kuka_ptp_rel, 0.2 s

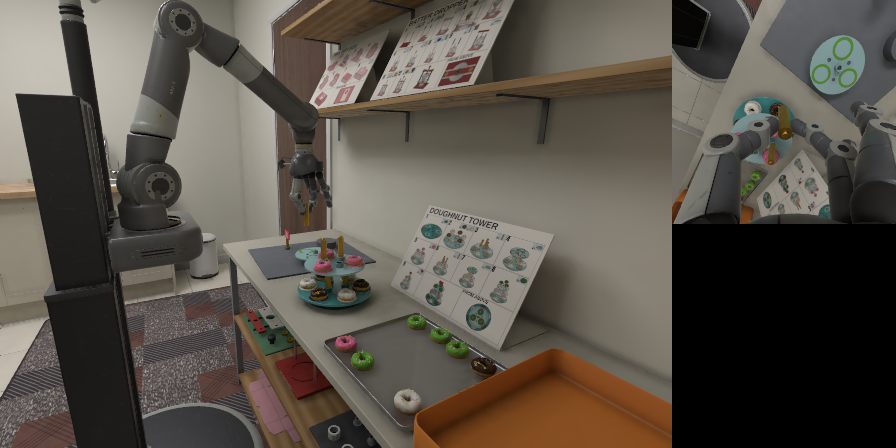R joints -21 11 -15 117 -11 60 -44, 510 58 1023, 3 2 -100, 86 51 3, 13, tips 0 -18 176, 30 95 176, 0 18 177, -30 97 176. Torso joints 741. Base. Camera 52 -991 1246, 46 85 -24, 88 -48 0

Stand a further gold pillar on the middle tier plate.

PTP_REL {A1 4.16, A2 0.15, A3 -2.14, A4 -1.00, A5 0.49, A6 1.25, A7 -4.40}
GRIP(0.0)
